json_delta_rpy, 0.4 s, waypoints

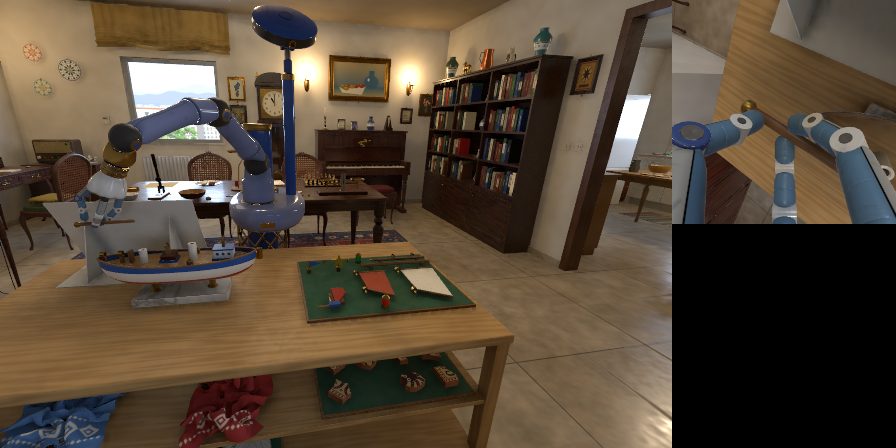R 556 -416 241, -6 -47 -88, 15 87 -47, 19, tips 0 -28 146, 13 5 148, -8 5 147. Base. Camera 1487 68 507, -93 19 -31, 19 98 2

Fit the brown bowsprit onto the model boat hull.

{"arm": {"position": {"x": 12.9, "y": -82.8, "z": -52.8}, "rotation": {"roll": -2.7, "pitch": 1.7, "yaw": 5.9}, "grip": 0.03, "thumb": {"thumb_x": 0.0, "thumb_y": 0.4, "thumb_z": 0.0}, "index": {"index_x": -7.9, "index_y": -1.3, "index_z": -4.0}, "middle": {"middle_x": 8.7, "middle_y": -0.9, "middle_z": -4.5}}}
